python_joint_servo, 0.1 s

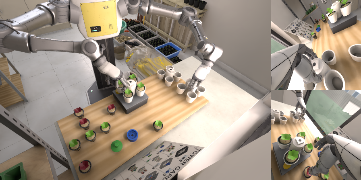R joints 85 58 -88 127 55 -51 60, 582 -49 226, 0 0 -100, 74 67 0, 74, tips 11 6 134, 26 96 136, 7 96 136, -11 44 71. L joints 48 72 -50 85 109 -56 -45, 665 434 118, 0 0 -100, -54 84 0, 55, tips 13 -13 134, 25 -85 136, 6 -85 135, -11 -44 66. Torso joints 697. Camera 1094 -166 795, -59 27 -76, 38 92 3
right.servo_j([1.489, 1.013, -1.531, 2.225, 0.954, -0.884, 1.048])
right.gripper.move(0.074)
right.move_thumb(0.011, 0.006, 0.134)
right.move_index(0.026, 0.096, 0.136)
right.move_middle(0.007, 0.096, 0.136)
right.move_ring(-0.011, 0.044, 0.071)
left.servo_j([0.843, 1.265, -0.875, 1.491, 1.894, -0.979, -0.778])
left.gripper.move(0.055)
left.move_thumb(0.013, -0.013, 0.134)
left.move_index(0.025, -0.085, 0.136)
left.move_middle(0.006, -0.085, 0.135)
left.move_ring(-0.011, -0.044, 0.066)
torso.move(0.697)

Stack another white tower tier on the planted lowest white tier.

right.servo_j([1.410, 1.047, -1.556, 2.162, 0.913, -0.805, 0.968])
right.move_index(0.026, 0.097, 0.136)
right.move_ring(-0.011, 0.044, 0.072)
left.servo_j([0.888, 1.327, -0.884, 1.597, 1.870, -0.966, -0.623])
left.gripper.move(0.041)
left.move_thumb(0.014, -0.027, 0.133)
left.move_index(0.025, -0.080, 0.135)
left.move_middle(0.006, -0.079, 0.134)
left.move_ring(-0.011, -0.045, 0.063)
torso.move(0.700)
